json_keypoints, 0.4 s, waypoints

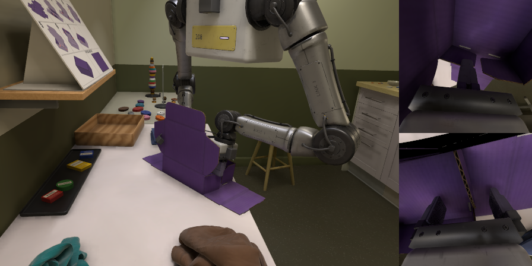R 106 -140 26, 10 -1 -99, 9 -100 2, 90. L 111 86 75, 24 2 -97, -97 -10 -24, 0. Base. Camera 703 710 507, -60 -73 -33, -78 62 4
{"right": {"points": [93.8, -138.5, 145.4, 101.0, -84.6, 25.0, 111.4, -194.5, 27.1]}, "left": {"points": [82.2, 83.5, 191.2, 101.2, 84.8, 72.3, 120.5, 86.7, 77.1]}, "base": [0.0, 0.0, 0.000]}

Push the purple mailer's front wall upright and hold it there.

{"right": {"points": [108.8, -138.4, 132.8, 110.8, -83.3, 12.7, 121.3, -193.2, 13.2]}, "left": {"points": [84.0, 84.3, 192.4, 102.5, 86.0, 73.4, 121.9, 87.9, 78.1]}, "base": [0.0, 0.1, 0.000]}
